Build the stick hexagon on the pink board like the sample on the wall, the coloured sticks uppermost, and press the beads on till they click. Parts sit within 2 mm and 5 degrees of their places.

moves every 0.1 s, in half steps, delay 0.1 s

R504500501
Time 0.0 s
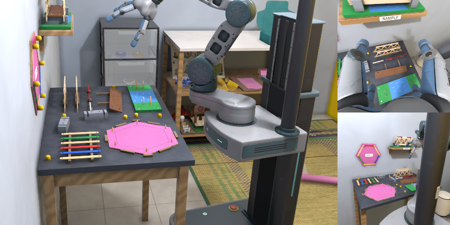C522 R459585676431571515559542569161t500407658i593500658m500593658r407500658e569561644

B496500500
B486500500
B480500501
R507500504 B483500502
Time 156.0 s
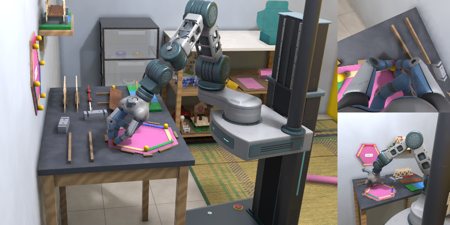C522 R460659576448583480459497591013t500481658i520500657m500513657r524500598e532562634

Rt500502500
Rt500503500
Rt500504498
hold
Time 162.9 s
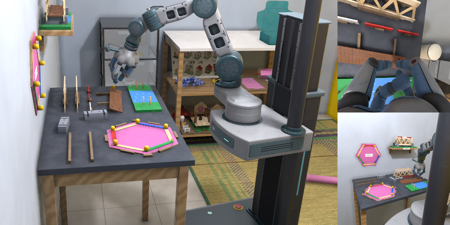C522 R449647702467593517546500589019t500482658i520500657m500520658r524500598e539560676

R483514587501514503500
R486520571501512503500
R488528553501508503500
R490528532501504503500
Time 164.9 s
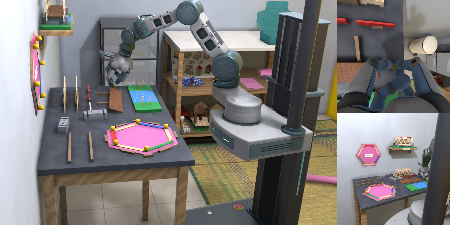C522 R442660723469592524556497583019t500482658i520500657m500520658r524500598e525569685

R497518503
R499512502
hold
R504504501
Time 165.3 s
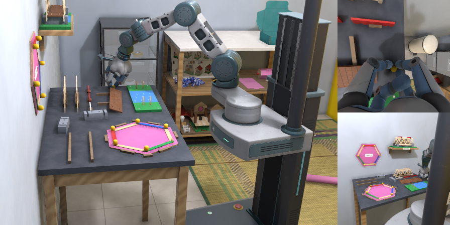C522 R441663723470592525557496582019t500482658i520500657m500520658r524500598e523570685

hold
hold
R502502501
R504500501
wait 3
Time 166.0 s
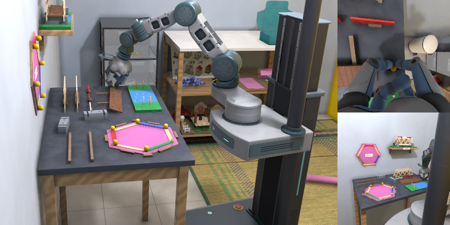C522 R442663724470592525557496582018t500482658i520500657m500519658r524500598e523570685

Rm500498500
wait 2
Rm500498500
Rm500498500
hold
Rm500498500
Rm500498500
hold
Rm500498500
Rm500498500
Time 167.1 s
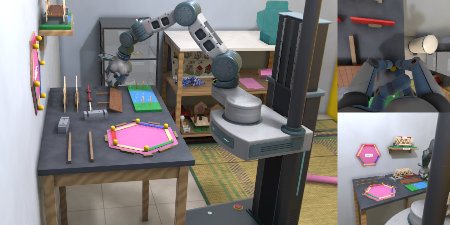C522 R442663724470592525557496582014t500482658i520500657m500515658r524500598e523570685

Rm500497499
Rm500497499
Rm500497499
Rm500497499
Rt500501499m500497499
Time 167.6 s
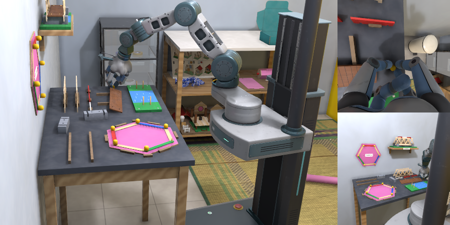C522 R442663724470592525557496582013t500482658i520500657m500513658r524500598e523570685

Rt500502499
Rt500503498
hold
hold
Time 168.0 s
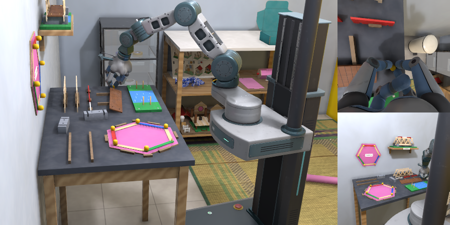C522 R442663724470592525557496582012t500482657i520500657m500513658r524500598e523570685

hold
hold
hold
R505486497
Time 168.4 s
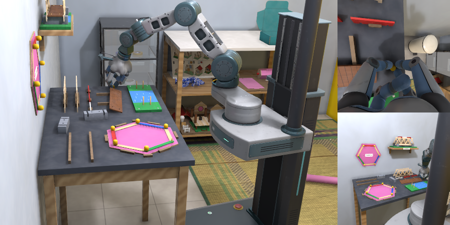C522 R442663724470592525557496582012t500483657i520500657m500513658r524500598e523570685

R509470492500498500500
R519452479500496500500e523488488
R528444465500492500500e535478482
R539446443501488498500
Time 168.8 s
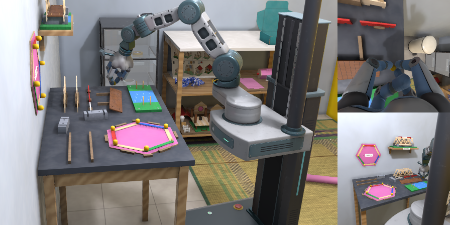C522 R444656721469592525555496583012t500483657i520500657m500513658r524500598e527568684

R545458422499484497500
R549474409499480497500
R552486405497478495500
R551496403498478493500
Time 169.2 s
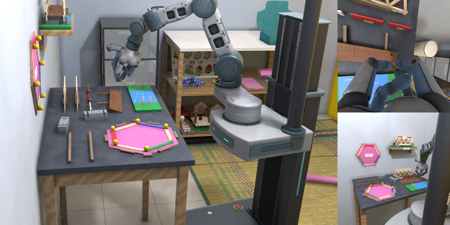C522 R453648704468592521544496589012t500483657i520500657m500513658r524500598e539560678

R550500400497478495500
R550502400497476495500
R549502402497474495500
R549502402497474497500
